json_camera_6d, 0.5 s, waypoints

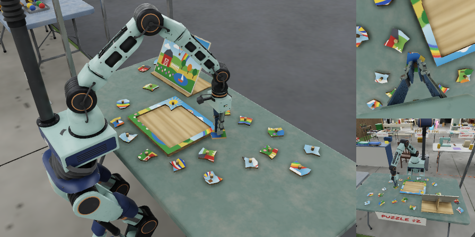R 176 46 1501, 5 80 60, -43 -52 73, 12. Base. Camera 1019, -3 -80 -59
{"arm": {"position": [0.176, 0.046, 1.501], "rotation": [-0.900, 0.296, -0.321, -0.434, -0.522, 0.734], "gripper": 0.012}, "base": [0.000, 0.000, 0.000]}

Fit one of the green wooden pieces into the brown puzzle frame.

{"arm": {"position": [0.034, 0.050, 1.505], "rotation": [-0.978, -0.096, 0.185, 0.206, -0.591, 0.780], "gripper": 0.000}, "base": [0.000, 0.000, 0.000]}
